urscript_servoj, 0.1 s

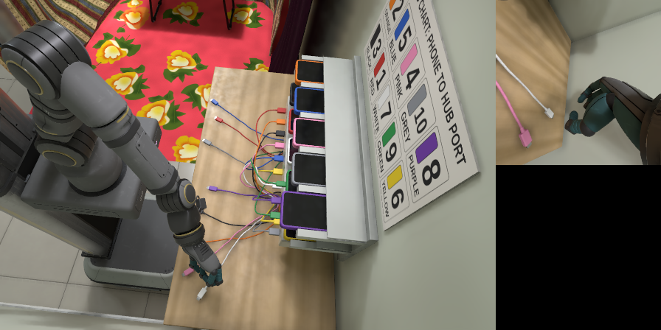R joints 0 14 -22 137 68 -28 -69, 377 -235 83, -17 -43 -89, 82 -56 12, 11, tips 14 22 91, 14 56 91, 5 37 62. Torso joints 528. Base. Camera 459 -325 832, -1 46 -89, 99 10 4
servoj([0.0070, 0.2450, -0.3909, 2.3938, 1.1928, -0.4848, -1.2009])
rq_move(219)
set_thumb([0.014, 0.022, 0.091])
set_index([0.014, 0.056, 0.091])
set_middle([0.005, 0.037, 0.062])
set_torso([0.528])
set_base([0.000, 0.000, 0.0000])

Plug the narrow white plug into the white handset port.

servoj([0.0922, 0.4127, -0.3680, 2.3765, 0.8897, -0.5078, -0.9616])
